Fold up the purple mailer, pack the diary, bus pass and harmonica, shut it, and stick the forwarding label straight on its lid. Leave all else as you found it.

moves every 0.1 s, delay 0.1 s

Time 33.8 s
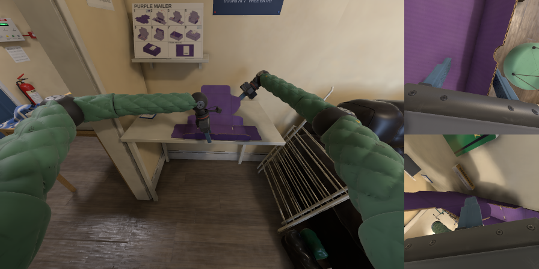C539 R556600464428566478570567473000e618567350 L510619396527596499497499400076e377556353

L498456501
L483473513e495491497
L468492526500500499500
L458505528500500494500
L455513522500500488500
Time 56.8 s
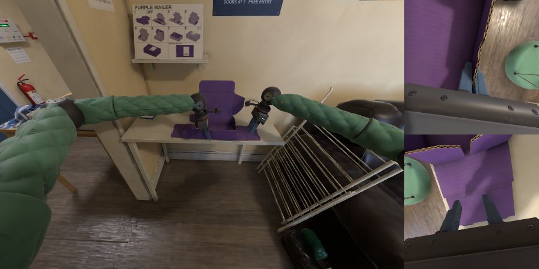C538 R572619410476597499509503600049e665573313 L509622398527596499495500400003e376560354

R538506503500502484500
R529513503500501487500
R516510501
R505502500501500497500
R500499499
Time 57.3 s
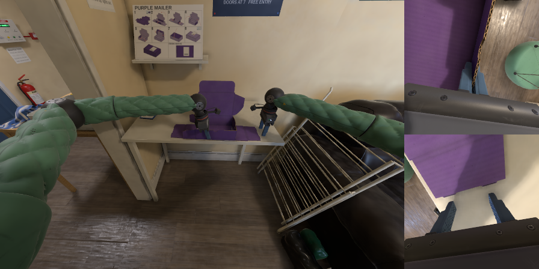C538 R589623412499600499512501599064e667569312 L509623398527596499495500400003e376560354

hold
R499499499
R496504499501501500500
R493509499502502500500
R492507500
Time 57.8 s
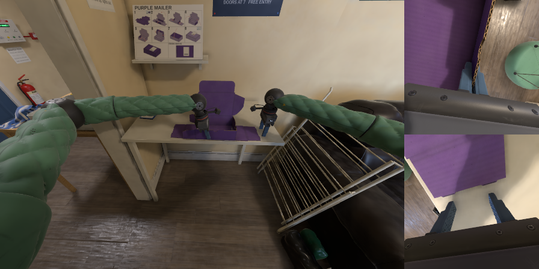C538 R589624412500600501512499599064e667569312 L509623398527596499495500400003e376560354

R493501500
R494500499
R494499499500500500500
R494498499496500501500
R494497499493500502500
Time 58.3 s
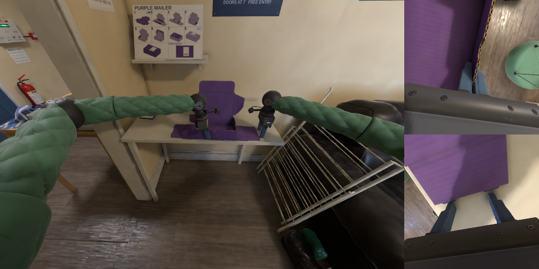C538 R587626412501600501513498599064e666570313 L509623398527596499495500400003e376560354

R494496500491500502500
R494496500491499502500
R493497500494496502500
R493499500498493501500
R495500500500492501500
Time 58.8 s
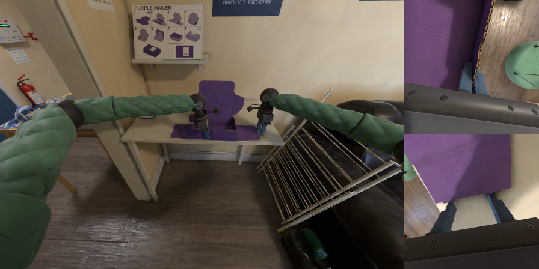C538 R586625412500599488509512599064e662570317 L509623398527596499495500400003e376560353

R497500500502492503500
R496501499507495511500
R494500499511499520500
R493499498508502524500
R493497498504504525500
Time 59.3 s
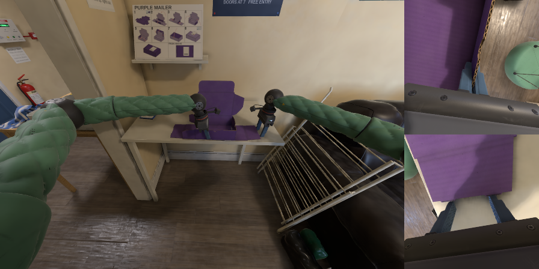C538 R586625413486599497499503600064e667573311 L509623398527596499495500400003e376560353

R492497498501504527500
R493497499501503525500
R496497499501502515500
Re500504499
hold
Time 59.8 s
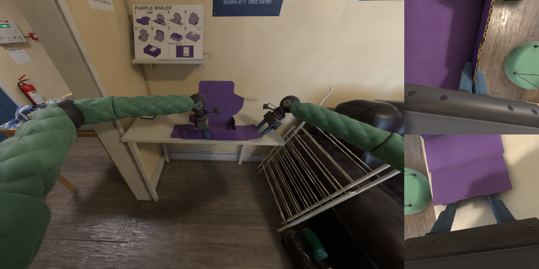C538 R584625413448585503505500600064e673581300 L509623398527596499495500400003e375560354

hold
R495487498500500500460
R490475496500500500460
R484465497500500500460
R479461500501499500460
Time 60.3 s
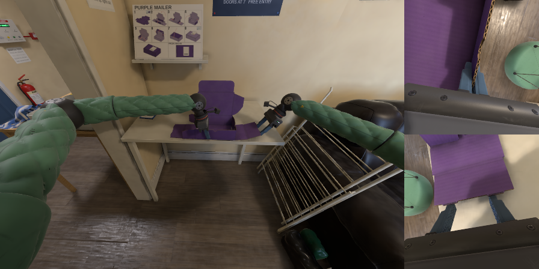C538 R583621412447585503505500600064e673579300 L509622398527596499495500400003e376560353

R474461501505492499462e488489521
R471465501510483498500
R468470501516472497500
R466477501521464496500
R463482501524461497500
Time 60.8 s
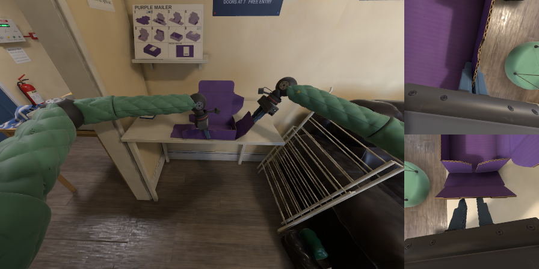C538 R570602412448586502487489599020e668573309 L509622398527596499496500400003e376560354

R462487501523461499500
R460492501523460499500e477507525
R463497501522461498500e477506524
R472502500522460497500e480506520
R483506500521462495500
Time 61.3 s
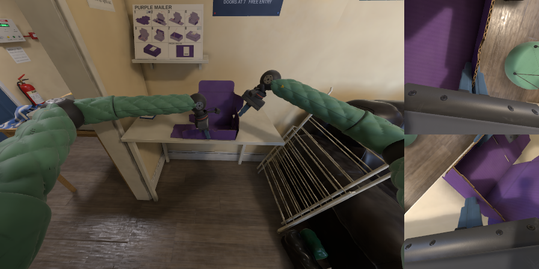C538 R551595413450587503427456553000e659575320 L509622398527596499496500400003e376560354

R490509500512476491500
R493512500503491487500
R493512500500499481500
R494511499499501477500
R494510499498501474500
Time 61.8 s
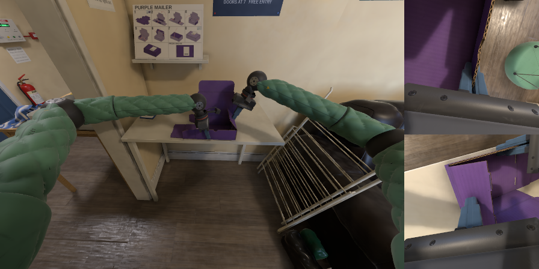C538 R543601414468595502405468505000e651573328 L509622398527596499496500400003e376560354

R496509499498501476500
R498505499499500484500
hold
R501500499
R501500499500501500500
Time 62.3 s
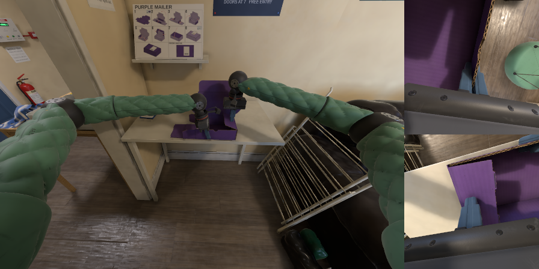C538 R542604414500600500400500505000e641565337 L509622398527596499496500400003e377560353

hold
R500500499500501500540
R500500499500501500540
R500500499500501500540
R500500500500500500540
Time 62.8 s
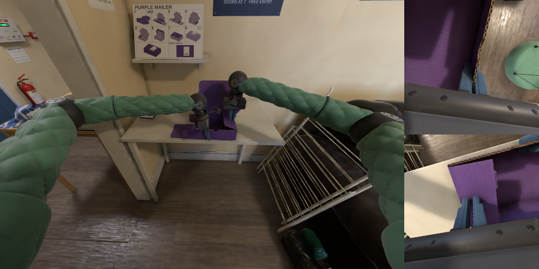C538 R541604414500600500400500505019e641565337 L509622398527596499496500400003e377560353

R499500500500500500524
R499499499
R500500499
R502505499
R504510499
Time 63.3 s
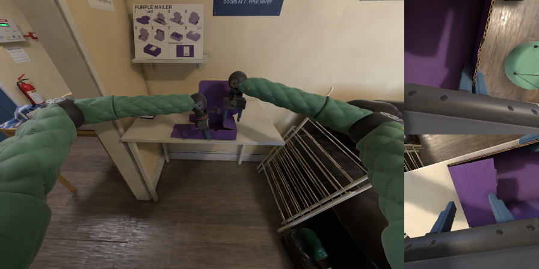C538 R541604414500600500400500505064e641565337 L509622398527596499496500400003e377560353

R502515499
R500519499
R502521499
R506520499
R510517498
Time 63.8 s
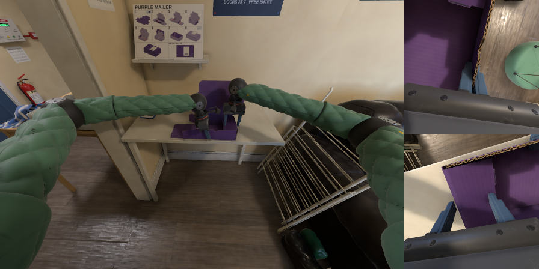C538 R543613414500600500400500505064e642569336 L509622398527596499496500400003e377560354

R512514498
R509508498
hold
hold
hold
